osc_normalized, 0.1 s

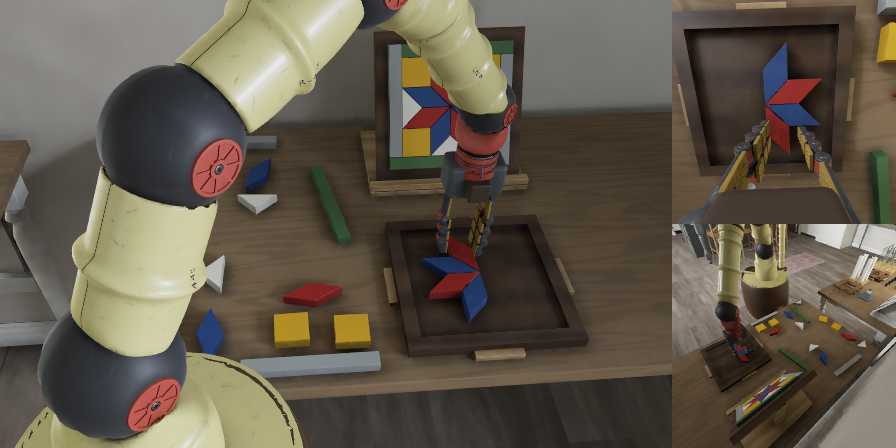R 455 -457 65, 0 1 -100, -1 100 1, 44. Base. Camera -317 -177 870, 72 -6 -70, -8 -100 0

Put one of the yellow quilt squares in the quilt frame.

[-0.075, 0.100, 0.019, -0.002, -0.001, -0.014, -0.05, 0.000, 0.000, 0.000]
